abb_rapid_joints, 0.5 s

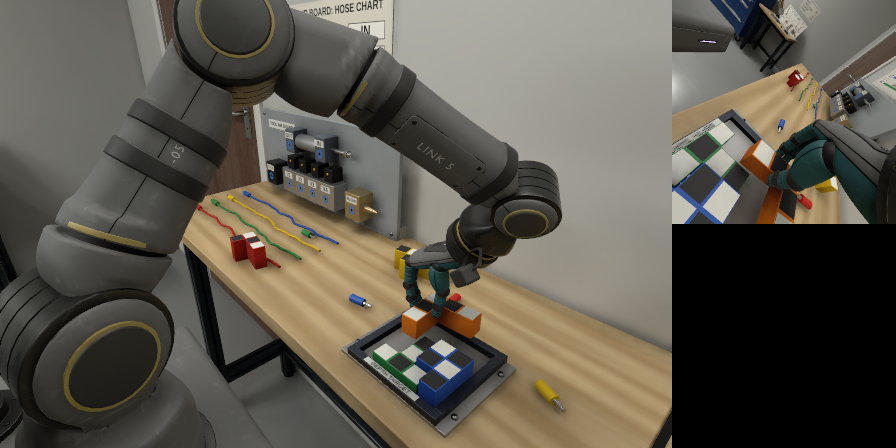R joints -14 33 -41 102 56 80 -139, 442 -31 69, 2 0 -100, 2 100 0, 19, tips 9 24 106, 17 56 107, 4 57 108. Torso joints 505. Base. Camera 67 -313 407, 56 72 -42, 78 -62 -3
MoveAbsJ [-13.7,33.3,-40.8,101.7,56.1,80.1,-139.4], vmax, fine, tool0;
g_MoveTo 19.5;
Set_thumb [8.7,24.2,105.8];
Set_index [17.5,55.7,107.2];
Set_middle [3.7,56.9,108.2];
Set_torso [504.8];
Set_base [0.0,0.0,0.0];

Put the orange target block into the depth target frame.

MoveAbsJ [-12.6,32.9,-40.3,104.5,59.3,78.1,-139.6], vmax, fine, tool0;
g_MoveTo 5.0;
Set_thumb [11.1,48.0,98.5];
Set_index [16.9,44.5,104.4];
Set_middle [4.0,44.2,103.6];
Set_base [0.1,0.0,0.0];
